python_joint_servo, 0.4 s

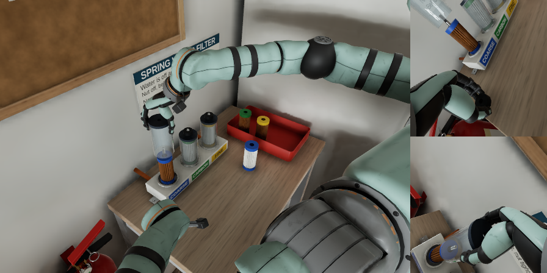R joints 103 3 -73 56 89 -73 64, 520 220 242, 0 1 -100, 81 59 0, 50, tips 13 6 105, 18 69 106, 3 70 105. L joints 5 73 -29 131 47 -65 71, 368 304 38, 0 0 -100, -99 14 0, 21, tips 12 -22 104, 18 -56 105, 4 -56 105. Torso joints 281. Base. Camera -13 420 670, 65 -42 -64, -55 -84 -1
right.servo_j([1.794, 0.051, -1.267, 0.972, 1.548, -1.266, 1.110])
right.gripper.move(0.050)
right.move_thumb(0.013, 0.006, 0.105)
right.move_index(0.018, 0.069, 0.106)
right.move_middle(0.003, 0.070, 0.105)
left.servo_j([0.094, 1.276, -0.507, 2.282, 0.812, -1.132, 1.231])
left.gripper.move(0.021)
left.move_thumb(0.012, -0.022, 0.104)
left.move_index(0.018, -0.056, 0.105)
left.move_middle(0.004, -0.056, 0.105)
torso.move(0.281)
base.move(0.000, 0.000, 0.000)

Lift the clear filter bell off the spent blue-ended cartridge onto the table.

right.servo_j([1.795, 0.248, -1.285, 1.384, 1.552, -1.380, 1.376])
right.gripper.move(0.036)
right.move_thumb(0.014, 0.034, 0.100)
right.move_index(0.018, 0.051, 0.103)
right.move_middle(0.004, 0.059, 0.103)
left.servo_j([0.096, 1.275, -0.508, 2.283, 0.813, -1.136, 1.232])
left.gripper.move(0.006)
left.move_thumb(0.015, -0.045, 0.096)
left.move_index(0.017, -0.041, 0.100)
left.move_middle(0.004, -0.049, 0.102)
